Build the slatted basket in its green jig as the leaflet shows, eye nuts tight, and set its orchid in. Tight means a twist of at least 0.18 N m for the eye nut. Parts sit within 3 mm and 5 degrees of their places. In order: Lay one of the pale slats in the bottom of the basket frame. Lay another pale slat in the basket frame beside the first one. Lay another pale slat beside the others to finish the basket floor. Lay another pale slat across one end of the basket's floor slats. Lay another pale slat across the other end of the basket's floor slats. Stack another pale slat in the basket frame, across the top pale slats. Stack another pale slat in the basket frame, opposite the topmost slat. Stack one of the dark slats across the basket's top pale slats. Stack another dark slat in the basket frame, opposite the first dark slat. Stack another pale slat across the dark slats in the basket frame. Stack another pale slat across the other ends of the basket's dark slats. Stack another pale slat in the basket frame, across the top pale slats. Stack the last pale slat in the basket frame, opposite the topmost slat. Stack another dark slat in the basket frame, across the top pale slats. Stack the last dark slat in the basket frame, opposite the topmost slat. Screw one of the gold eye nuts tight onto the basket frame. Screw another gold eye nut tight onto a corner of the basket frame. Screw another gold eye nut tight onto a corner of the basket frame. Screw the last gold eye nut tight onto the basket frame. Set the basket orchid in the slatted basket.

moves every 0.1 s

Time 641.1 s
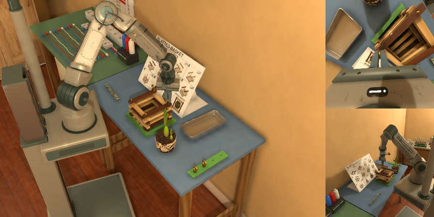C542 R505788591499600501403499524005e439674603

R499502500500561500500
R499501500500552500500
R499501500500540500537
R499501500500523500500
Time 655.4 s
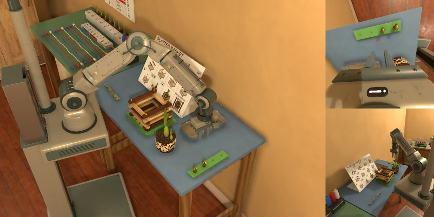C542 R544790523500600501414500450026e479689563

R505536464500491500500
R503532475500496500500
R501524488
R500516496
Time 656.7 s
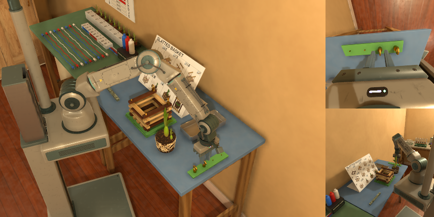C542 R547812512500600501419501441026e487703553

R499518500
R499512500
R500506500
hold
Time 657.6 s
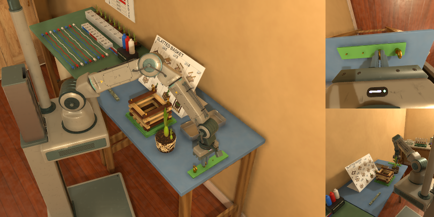C542 R547816512500600501419501441005e489706552

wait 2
R500489500
R499476501500499500500
R498460507500494500500
R496452516500486500500e482467513
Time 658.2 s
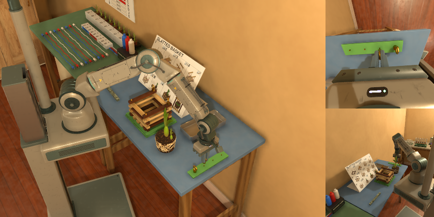C542 R546808513500600501421501439005e486700553

R492450529500471500500e476461517
R485456540500457500500e472458517
R480464546500448501500
R477470548500444501500
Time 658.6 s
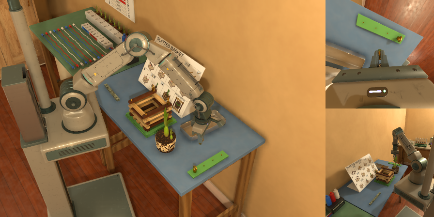C542 R541790527500600501463501407005e475683560

R474475548500443501500
R470478547500443500500
R467481547500443500500
R465483546500443501500
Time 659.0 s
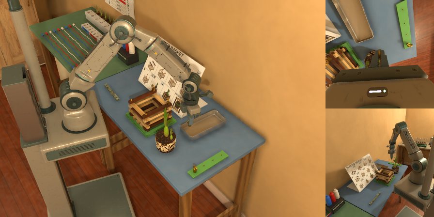C542 R528780546500600501542501409005e460669561

R463485545500443501500
R462487544500442501500
R459489543500443501500
R458491542500443500500
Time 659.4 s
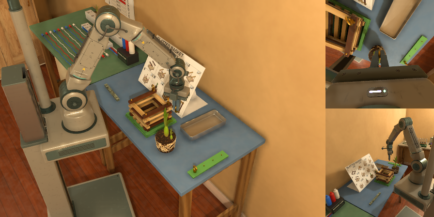C542 R515775562500600500591501459005e447659561

R456493540501443500500
R454495539501443501500e470487500
R453497537500443501500
R452499536500443500500
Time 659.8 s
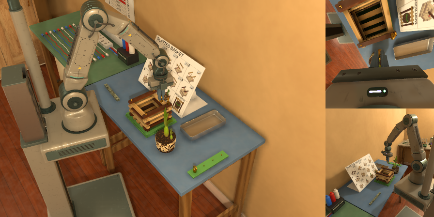C542 R494773579499600500588501547005e434654560

R450501533500443500500
R448503531500444501500
R446507530500451501500
R446511527500460500500
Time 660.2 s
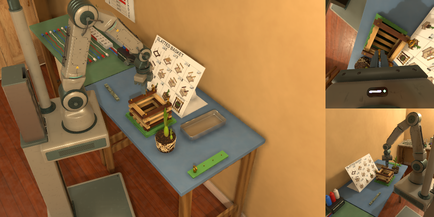C542 R473774592500600499531501595005e424651560

R454516520501475500500
R465519513501487501500
R481520507
R493516502
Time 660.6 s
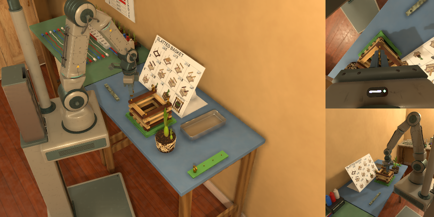C542 R458782598500600499507501600005e423651563

R500509500
hold
R500500500
hold
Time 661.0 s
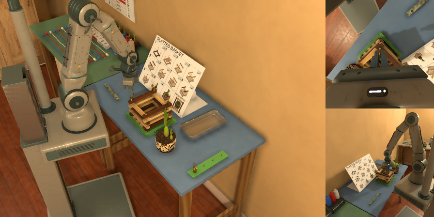C542 R458784598499600500507500600005e425652564

hold
hold
R500501499
R500503500500500499500
R500505500
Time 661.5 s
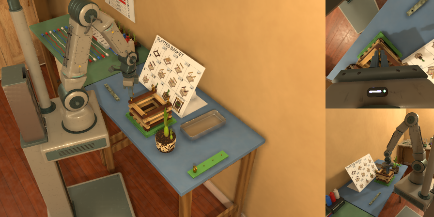C542 R458785598500600500507500600005e426652564

R500505500
R500505500
R500505500
R500505500
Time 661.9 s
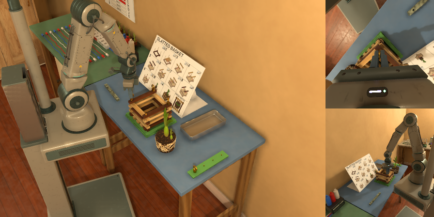C542 R458787598500600500507500600005e427652565

hold
R500502500
hold
hold
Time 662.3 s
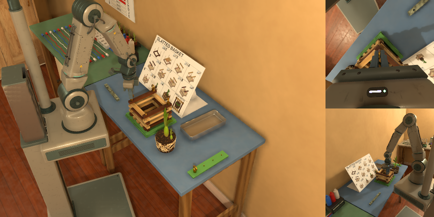C542 R458788598500600500507500600005e428653566

hold
R501501500500515500500
R501501500500532500500
R501501499500548500500
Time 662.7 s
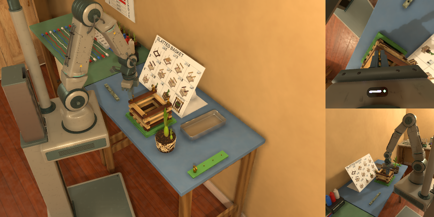C542 R458788598500600500535500594005e428653567

R501501499500556500500
R501501499500560500500
R501501499500561500500
R500501499500562500500
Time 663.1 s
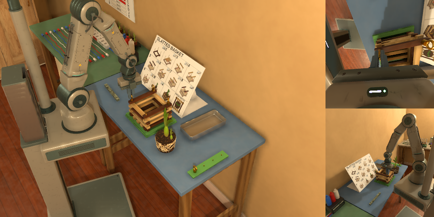C542 R458788598500600500588500547005e426653570

R500501499500562500500
R500501499500562500500
R500501499500561500500e492501511
R499501499500561500500
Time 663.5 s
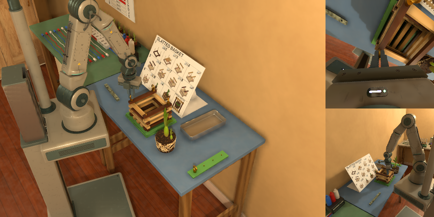C542 R458788598500600500589500454005e423653573

R499501499500561500500
R499501499500562500500
R499501499500562500500
R499501499500561500500
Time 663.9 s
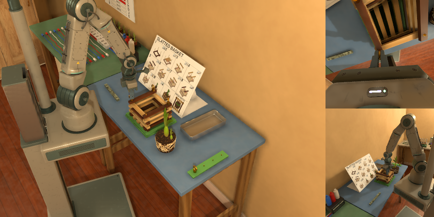C542 R458788598499600500522500402005e420653577

R498501499500561500500
R498501499500561500500
R498501499500561500500
R498501500500561500500
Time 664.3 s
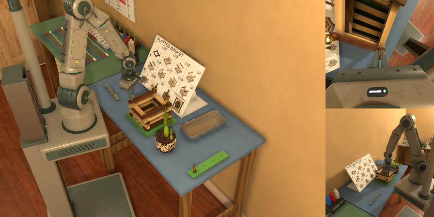C542 R458788598499600500441500419005e417654581

R499501500500561500500e489504515
R499501500500561500500
R499501500500561500500
R499501500500561500500
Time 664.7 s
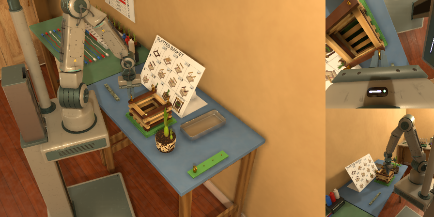C542 R457789598499600501400499492005e412656586

R499501501500560500500
R499501501500551500500
R500501501500540500537
R500501500500523500500
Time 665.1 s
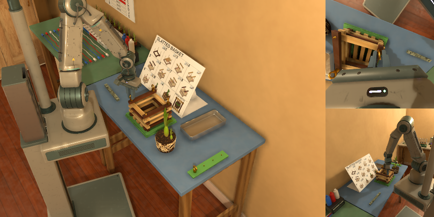C542 R457789598499600501417499555029e408658592

hold
hold
R500500500500497500500
R500500500500484500500
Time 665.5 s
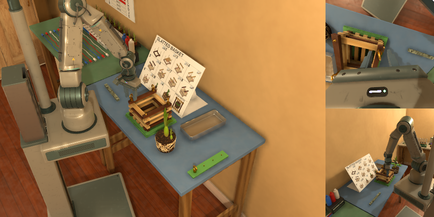C542 R457789598499600501417499555042e407658593

R500499500500469500500
R500498499500453500500e509493486
R500498500500443500500
R500498500500439500500
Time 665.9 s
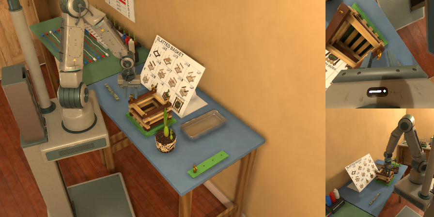C542 R457788598499600500400499501042e411656588

R501498500500438500500
R500499500500438500500
R500500500500438500500
R500500500500438500500
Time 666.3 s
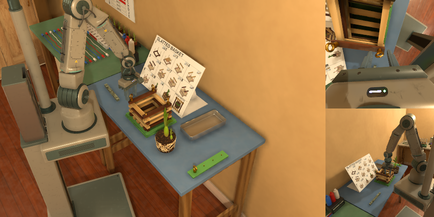C542 R457788598499600500444500417042e416654581

R500500499500438500500
R500500500500438500500e507499491
R500499500500438500500
R501499500500438500500
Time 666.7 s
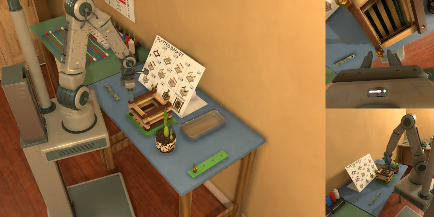C542 R457788598500600500528501404042e419653577

R501500500500438500500
R501500500500438500500
R500500500500438500500
R500500500500438500500
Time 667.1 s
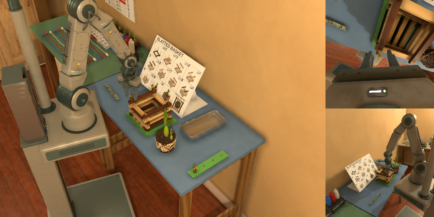C542 R458788598499600501591501459042e422653573

R500500500500438500500
R500500500500439500500e504500496
R500500500500439500500
R499500500500438500500
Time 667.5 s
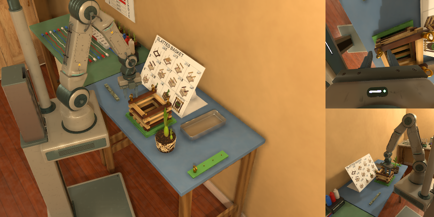C542 R458788598499600500590500544042e424653571

R500500500500438499500
R500500500500438499500
R500500500500438500500
R500500500500438500500
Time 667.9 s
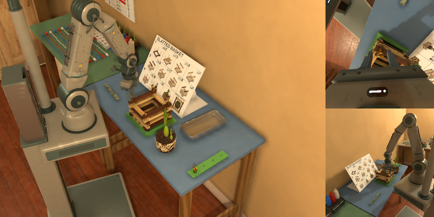C542 R458788598500600500524500597042e427653567

R500500500500439500500
R500500500500446500500
R500500500500457500460e502500497
R500500500500475500460
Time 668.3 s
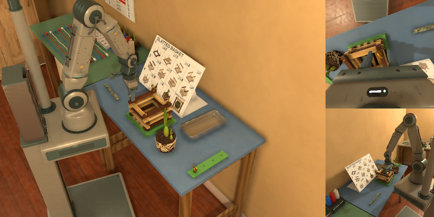C542 R458788598500600500461500592042e430653565

R499500500500491500460
R500500500500499500486
hold
hold
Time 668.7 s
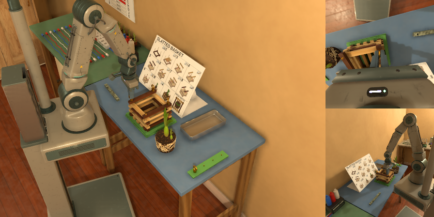C542 R458788598500600500453500588005e429653565

hold
hold
R500500500500516500500
R500500500500533500500
R500500500500548500500
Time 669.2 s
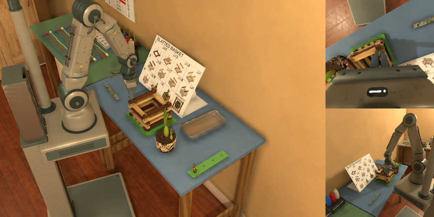C542 R458788598500600500481500598005e429653566

R501500500500556500500
R501500500500561500500
R501500500500562500500
R500500500500563500500
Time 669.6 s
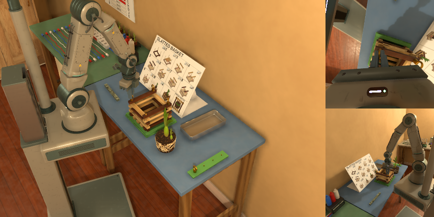C542 R458788598500600500552500585005e426653568

R500500500500563500500
R500500499500563500500
R500500499500562500500
R500500499500562500500
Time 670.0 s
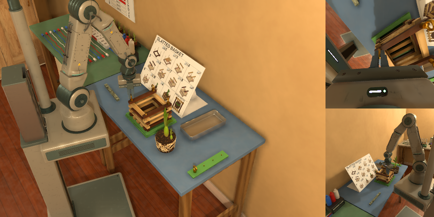C542 R458788598500600500599500514005e424653571

R500500499500563500500
R500500500500563500500
R500500500500563500500
R500500500500562501500
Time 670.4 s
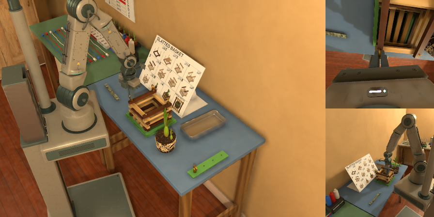C542 R457788598499600500565500424005e421653574

R500500500500562501500
R500500500500562500500e491502512
R500500499500563500500
R500500499500563500500
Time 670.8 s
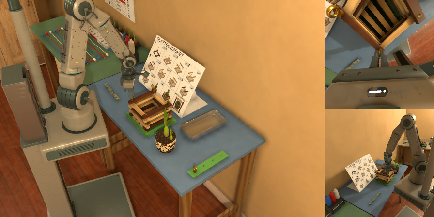C542 R457788598499600500494500400005e418653578

R500500499500562500500
R500500500500562500500
R500501500500563500500
R500501500500563500500
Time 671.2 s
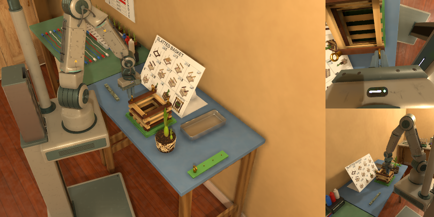C542 R457788598499600501419500441005e414654583

R500501500500562500500
R500501500500562500500
R500501500500561500500e486508520
R500501500500552500500
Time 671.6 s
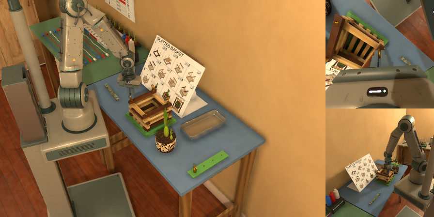C542 R457788598499600501406499533005e409657589

R500501500500540500537
R500501500500523500500
hold
hold
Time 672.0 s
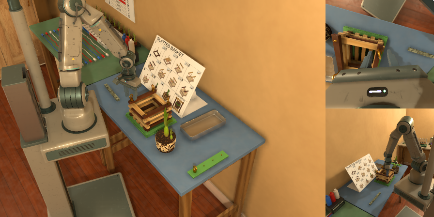C542 R457788598499600501419499558042e407658593

R500500499500497500500
R500500499500484500500
R500500500500468500500
R500500500500453500500
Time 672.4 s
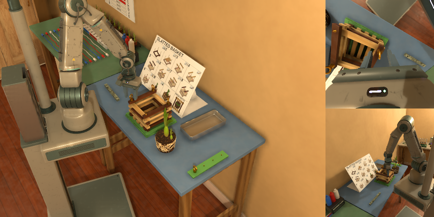C542 R457788598499600501405499532042e408657591

R500499500500444500500
R500499499500439500500
R500499500500438500500
R500500500500438500500
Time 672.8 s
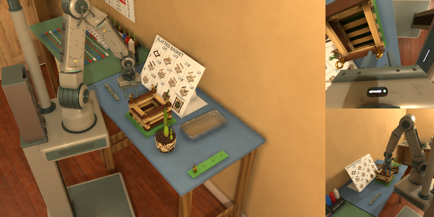C542 R457788598499600501409499459042e414655584

R500500500500438500500e509497489
R500500500500438500500
R500500500500438500500
R500500500500438500500
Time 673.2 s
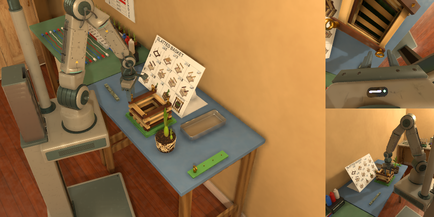C542 R457788598499600500484500401042e417654579

R500499500500438500500
R500499500500438500500
R501500500500438500500
R501500500500438500500
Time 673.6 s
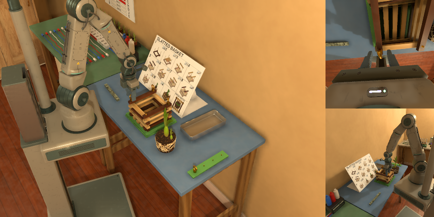C542 R458788598499600500565501424042e421653575

R500500500500438500500e505500494
R500500500500438500500
R500500500500438500500
R501500500500438500500
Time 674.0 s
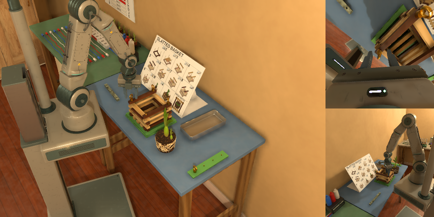C542 R458788598499600500600501502042e423653572

R500500499500438500500
R499500500500438500500
R500500500500438500500
R500500500500438500500
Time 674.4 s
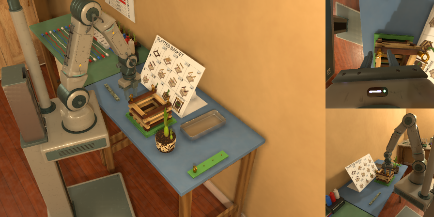C542 R458788598499600500563501578042e426653569

R500500500500438499500e504500495
R500500500500438499500
R500499500500440500500
R500500500500447500500
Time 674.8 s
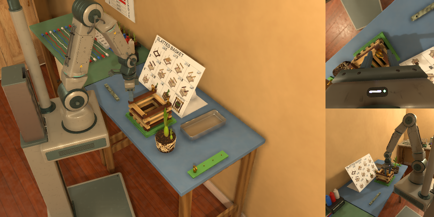C542 R458788598500600500482500598042e429653566

R500500500500457500460
R499500500500475500460
R500500500500491500475
hold
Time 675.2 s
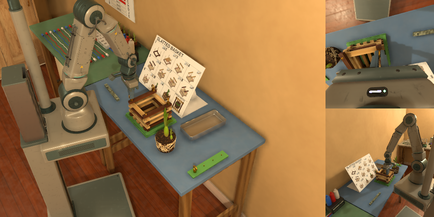C542 R458788598500600500453501588005e430653564

hold
hold
R500500500500515500500
R500500500500532500500
R500500500500548500500
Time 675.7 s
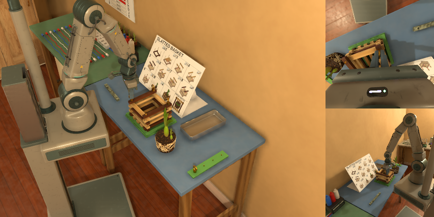C542 R458788598500600500466500594005e429653565

R500500500500557500500
R500500499500562500500
R500500499500563500500
R500500499500562500500
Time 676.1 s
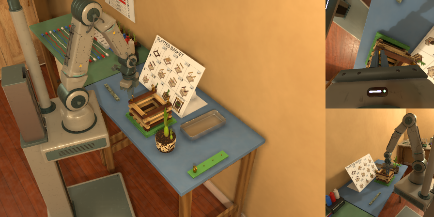C542 R458788598500600500553500585005e427653568

R500500500500562500500e492500510
R500500500500563500500
R500500500500563500500
R500500499500562500500
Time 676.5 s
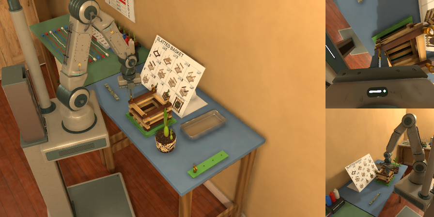C542 R458788598500600500597500524005e424653572

R500500499500562500500
R500500499500562500500
R500500499500563500500
R500500500501563500500
